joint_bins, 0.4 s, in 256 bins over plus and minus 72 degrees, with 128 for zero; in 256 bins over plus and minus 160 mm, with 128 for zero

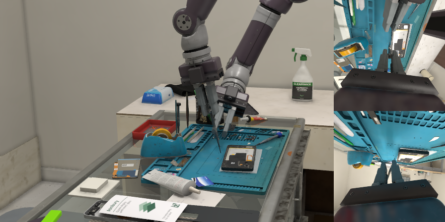R joints -12 44 72 36 85 53 -166, 459 73 57, 5 82 -57, -95 -14 -28, 16. L joints -5 47 14 85 4 46 91, 466 141 128, -21 -3 -98, -98 4 21, 14. Torso joints 925. Base. Camera 121 1414 486, 33 -91 -26, -94 -33 -3

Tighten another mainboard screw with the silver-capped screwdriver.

128 128 128 128 128 128 128 45 146 117 133 139 138 118 102 0 128 128 128 128
